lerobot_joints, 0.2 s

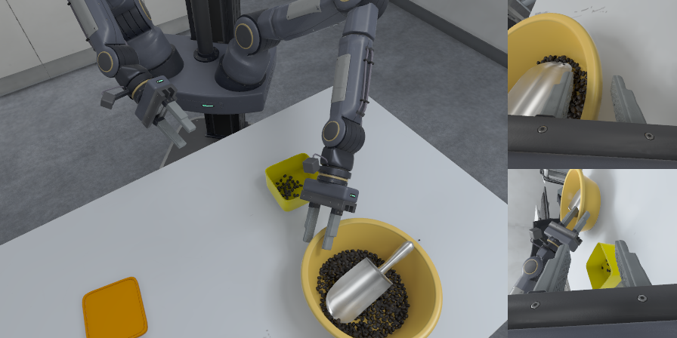R joints -29 32 0 108 117 19 104, 505 128 199, 49 78 -39, 8 -49 -87, 48. L joints 55 40 38 86 -7 8 96, 639 443 85, 81 -9 -57, -43 -75 -50, 41. Torso joints 381. Camera 1002 393 778, -59 -13 -79, -20 98 -1
{"right_j1.pos": -28.5, "right_j2.pos": 32.3, "right_j3.pos": -0.1, "right_j4.pos": 108.2, "right_j5.pos": 117.3, "right_j6.pos": 19.5, "right_j7.pos": 103.9, "right_grip.pos": 44, "left_j1.pos": 55.3, "left_j2.pos": 39.6, "left_j3.pos": 38.3, "left_j4.pos": 86.3, "left_j5.pos": -6.9, "left_j6.pos": 8.3, "left_j7.pos": 96.5, "left_grip.pos": 37, "t1.pos": 381.3}

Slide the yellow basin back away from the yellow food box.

{"right_j1.pos": -28.5, "right_j2.pos": 32.3, "right_j3.pos": -0.1, "right_j4.pos": 108.2, "right_j5.pos": 117.3, "right_j6.pos": 19.5, "right_j7.pos": 103.9, "right_grip.pos": 44, "left_j1.pos": 55.4, "left_j2.pos": 39.6, "left_j3.pos": 38.3, "left_j4.pos": 86.3, "left_j5.pos": -6.8, "left_j6.pos": 8.4, "left_j7.pos": 96.5, "left_grip.pos": 44, "t1.pos": 381.4}
